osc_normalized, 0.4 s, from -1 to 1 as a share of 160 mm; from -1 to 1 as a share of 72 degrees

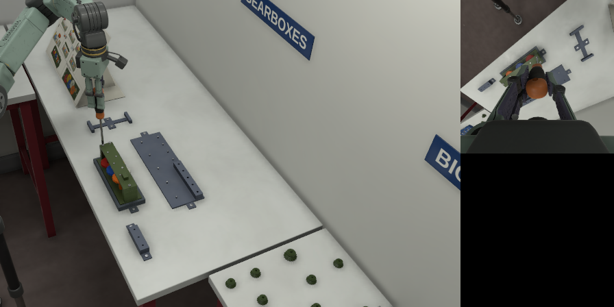R 442 -236 1047, 0 0 -100, 85 53 0, 31. Base. Camera -322 -1193 1921, 63 41 -66, 61 -79 9

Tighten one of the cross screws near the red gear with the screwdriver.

[-0.006, -0.006, 0.001, 0.003, -0.004, 0.610, 0.97, 0.000, 0.000, 0.000]
